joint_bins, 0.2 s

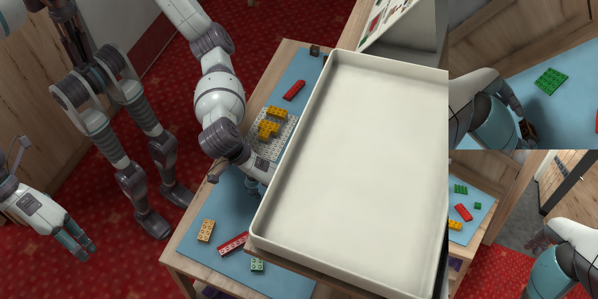R joints -32 66 30 136 49 -63 34, 428 -436 248, 1 1 -100, 100 1 1, 119, tips 21 -14 152, 30 130 154, 6 130 155. L joints 37 11 -48 91 -6 -91 69, 683 -8 55, 2 1 -100, -91 -42 -2, 27, tips 22 -25 153, 22 -91 154, 9 -55 92. Torso joints 567. Base. Camera 1048 -470 1096, -44 40 -80, 78 62 -12

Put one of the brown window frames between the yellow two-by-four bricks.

128 128 128 128 128 128 128 255 128 128 128 128 128 128 128 128 128 128 128 128 128 128 128 128 45 128 125 128 128 131 128 128 128 128 128 128 128 128
